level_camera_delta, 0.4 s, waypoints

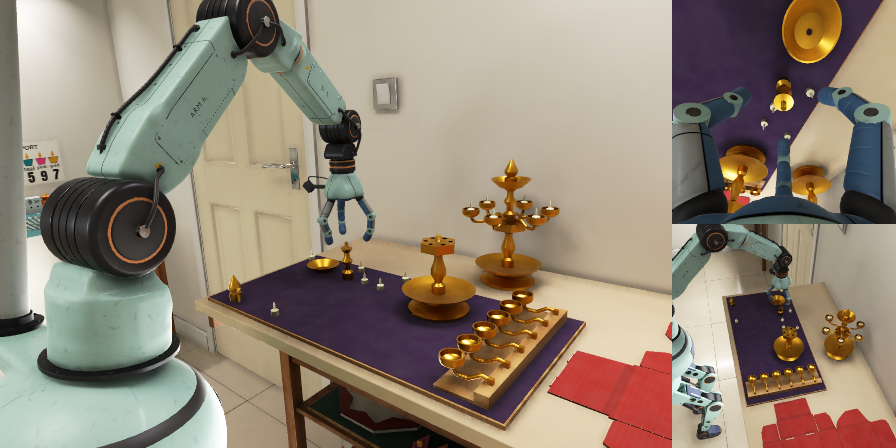R 7 297 1042, 0 100 0, 78 0 62, 84, tips 0 -49 146, 43 25 146, -43 25 146. Base. Camera 418, -1 25 97, 100 6 0

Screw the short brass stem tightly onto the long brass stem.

R499557499500500500461t500521500i482490500m518489500 B500500500
